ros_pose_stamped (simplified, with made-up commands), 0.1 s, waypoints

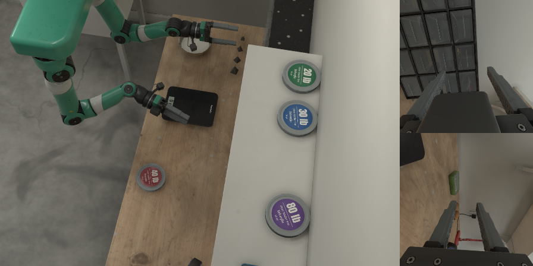R 414 -150 1031, 94 -27 -21, 20 -6 98, 38. L 548 200 1141, 100 0 0, 0 0 100, 80. Base. Camera 605 -1051 2674, -7 46 -89, 98 17 2
right_pose: {position: {x: 0.4142, y: -0.1503, z: 1.0307}, orientation: {x: 0.621, y: 0.467, z: 0.380, w: 0.502}}
right_gripper: {position: 0.0382}
left_pose: {position: {x: 0.5479, y: 0.1998, z: 1.1414}, orientation: {x: 0.499, y: 0.499, z: 0.501, w: 0.501}}
left_gripper: {position: 0.0800}
base: {forward: 0.0000, left: 0.0000, turn_left: 0.000}

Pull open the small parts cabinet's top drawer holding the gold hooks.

right_pose: {position: {x: 0.4148, y: -0.1504, z: 1.0308}, orientation: {x: 0.621, y: 0.467, z: 0.380, w: 0.502}}
left_pose: {position: {x: 0.6162, y: 0.1935, z: 1.1432}, orientation: {x: 0.500, y: 0.498, z: 0.501, w: 0.501}}
left_gripper: {position: 0.0400}
base: {forward: 0.0001, left: 0.0000, turn_left: 0.000}
